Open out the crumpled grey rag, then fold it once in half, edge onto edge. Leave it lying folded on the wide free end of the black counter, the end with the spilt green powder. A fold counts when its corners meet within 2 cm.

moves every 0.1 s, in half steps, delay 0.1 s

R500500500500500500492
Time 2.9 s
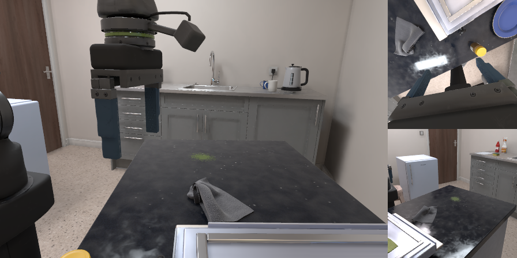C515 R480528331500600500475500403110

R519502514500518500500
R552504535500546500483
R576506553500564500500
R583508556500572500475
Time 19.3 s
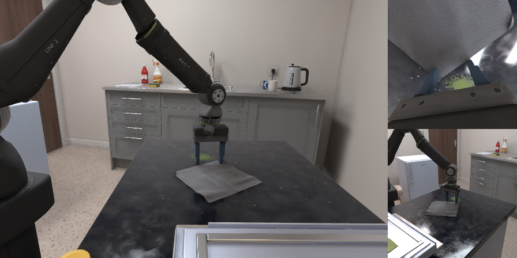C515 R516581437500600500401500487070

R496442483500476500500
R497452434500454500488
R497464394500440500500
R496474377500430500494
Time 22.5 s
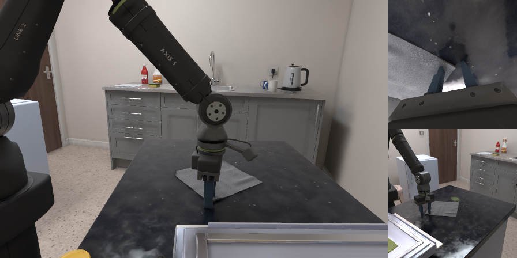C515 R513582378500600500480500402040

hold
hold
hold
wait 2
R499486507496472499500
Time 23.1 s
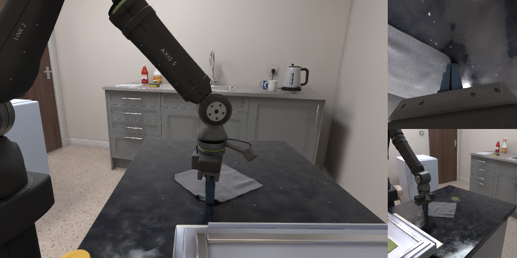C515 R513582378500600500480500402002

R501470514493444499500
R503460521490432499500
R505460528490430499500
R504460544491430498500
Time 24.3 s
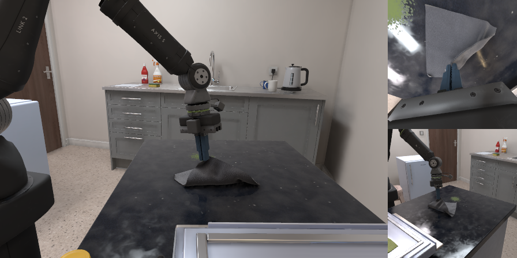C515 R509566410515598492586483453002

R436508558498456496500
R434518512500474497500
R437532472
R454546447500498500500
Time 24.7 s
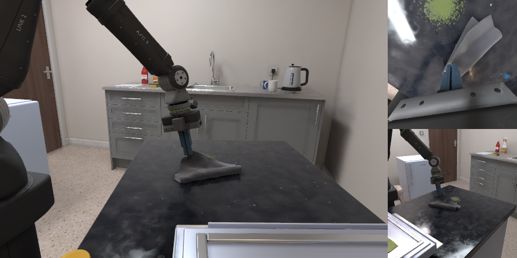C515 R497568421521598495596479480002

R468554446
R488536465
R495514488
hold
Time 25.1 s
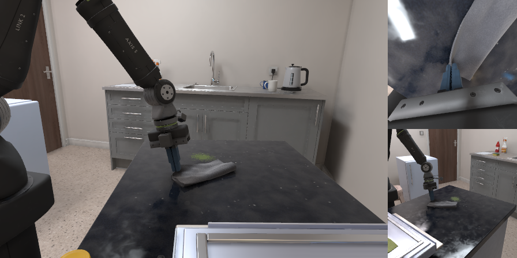C515 R490577412521598496596479481002

R500500500
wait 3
R501500498
hold
hold
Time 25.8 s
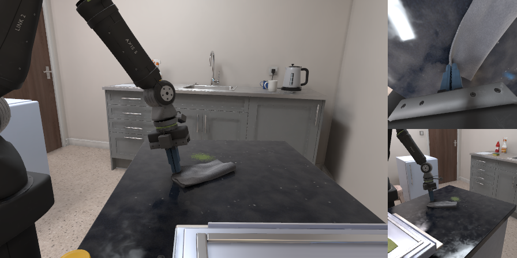C515 R490577411521598496596479481002

hold
R503510500
R507518498502500501500
R504516498
R501506498
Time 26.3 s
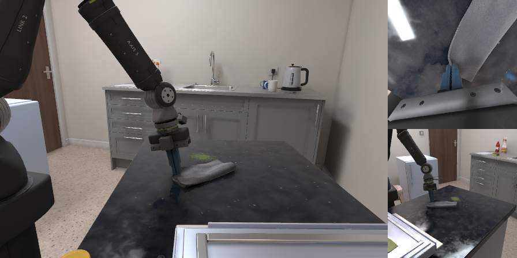C515 R491579411520598496596479481002

hold
hold
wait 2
R502500501500500500518
R499500502498500499500
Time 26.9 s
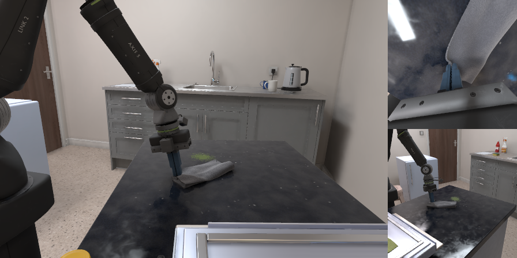C515 R491580411520598496596480481002

R485500503
R469498505500500500517
R461490508
R464478508500500500518
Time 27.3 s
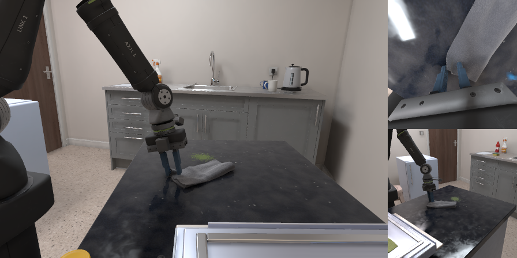C515 R487580412520598496596479481024

R479454506
R500432503500500503523
R528416498502500510500
R554412496504500517525
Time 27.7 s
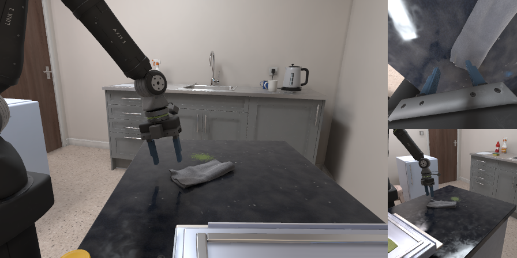C515 R484569413519598496596480481065

R568410495504500520500
R572414496503500518524
R573414495503500518500
R566422497504500517500
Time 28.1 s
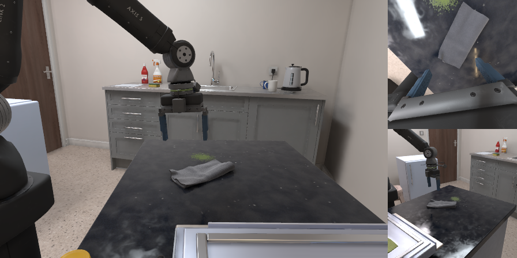C515 R498551412506600499598493480110

R542450497
R517482499
R503500500500500500500
R500502500
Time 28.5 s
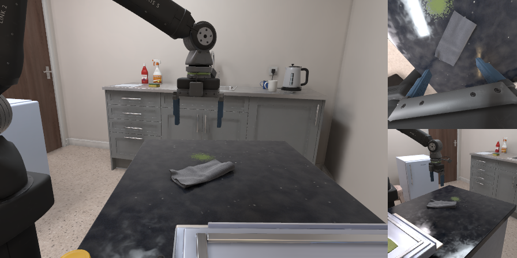C515 R505542411500600500598500480110

R496504502498502499460
R476522503493506483460
R458542506488512468460
R444550507483514461500
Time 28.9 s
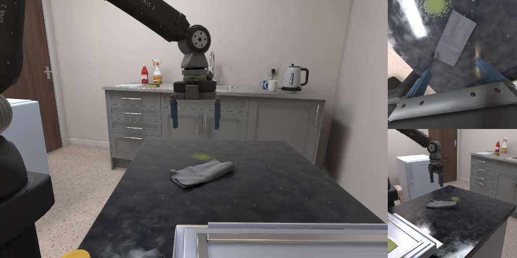C515 R502545412507600497597492478110

R444552510483514461500
R442550508484514460460
R444550507484514460460
R452550506487514463460
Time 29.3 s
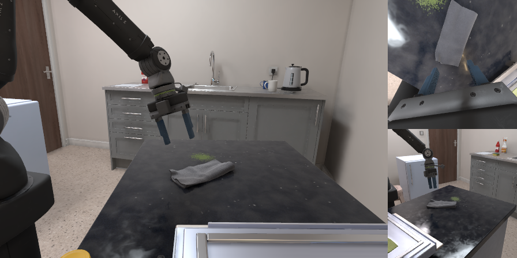C515 R491555413534593484588462471070

R464550505489512467460
R476546503492510472477
R485544503494508476500
R490544499496508478500
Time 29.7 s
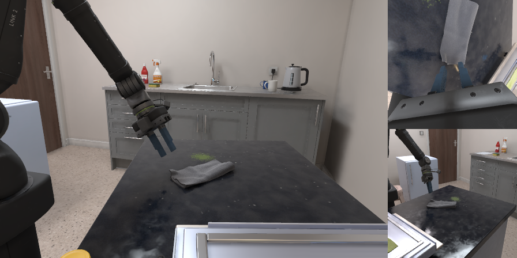C515 R484565414552581474575442468022

R493542499496506480500
R497526500498504487500
R499512502
hold
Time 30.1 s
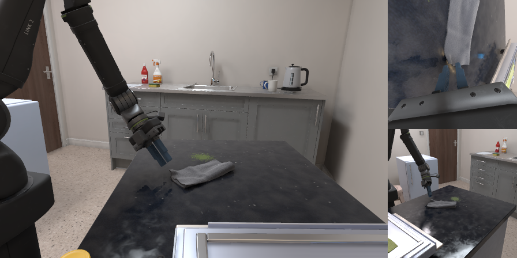C515 R482572414560574470566433467017

R500500500
hold
hold
R504510498
R507520495502500501500
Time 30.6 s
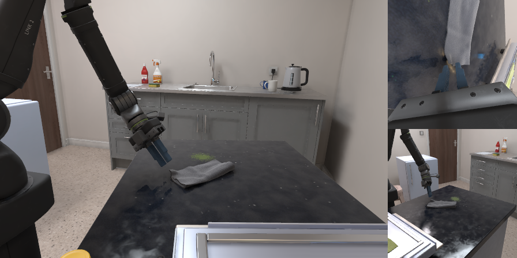C515 R482572415560574470566433467017

R511524494
R514520493
R515518495
R511512496500500500482
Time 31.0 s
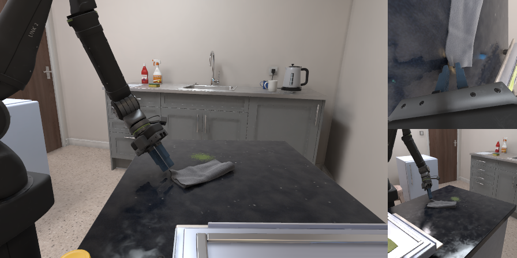C515 R484577413559575470567433467017

R505506497
R501502498
hold
hold
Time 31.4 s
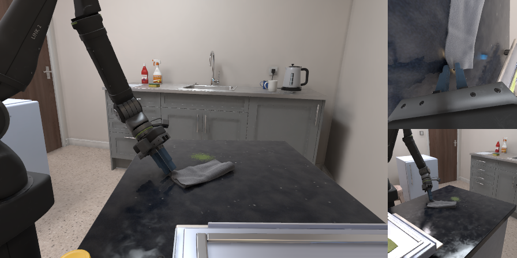C515 R486578413559575470567434467005

hold
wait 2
R503490497
R507482495500498497500
R509480492
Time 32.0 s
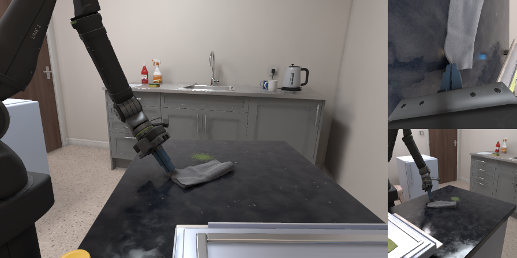C515 R486577412560575470567433467002

R512484489
R513486485
R512490486
R508496491
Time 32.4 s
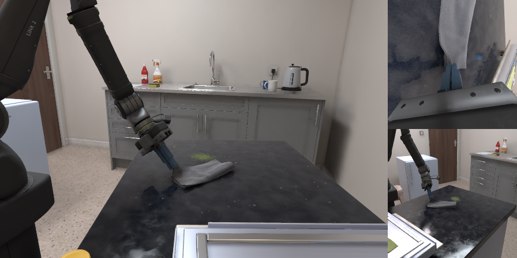C515 R489574410561574471566433467002

hold
hold
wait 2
R502504491
R506510484500502503500
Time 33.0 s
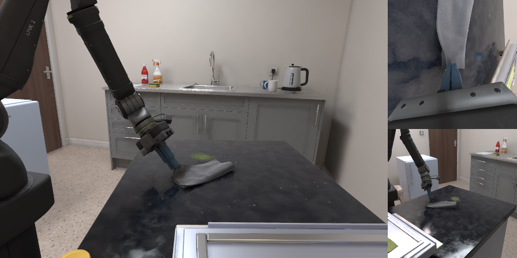C515 R489574409561574471566433467002

R506516484
R502518491
R498518496
R497516497
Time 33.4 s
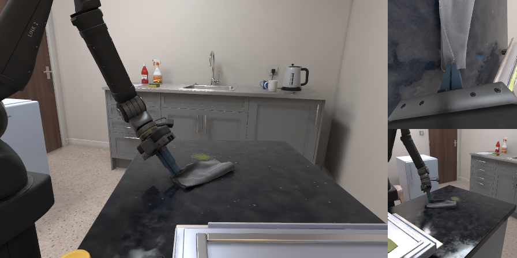C515 R490577407559575470567434467002

R498510499
hold
R500502500
hold
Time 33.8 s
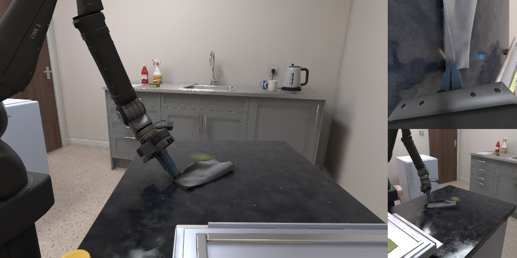C515 R490579406559575470567434467002

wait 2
R496500505
R491502508498498499500
R486502509
R488502508
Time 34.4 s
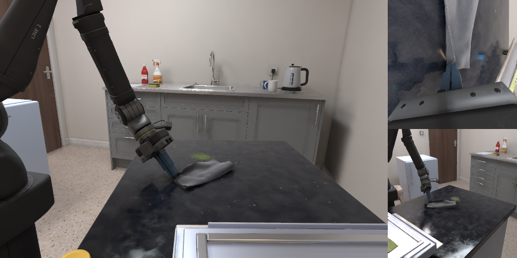C515 R489579407560574470567433468002

R492500506
hold
hold
hold
R501500498501502498514
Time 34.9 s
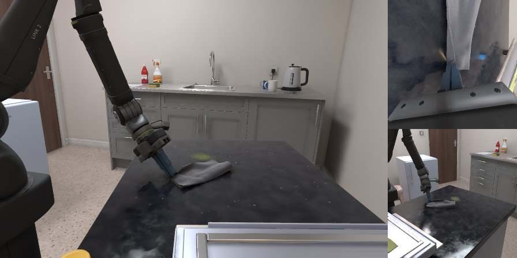C515 R487579408560574470567433468002

R504498498
R505496497
R504496498
R504496498
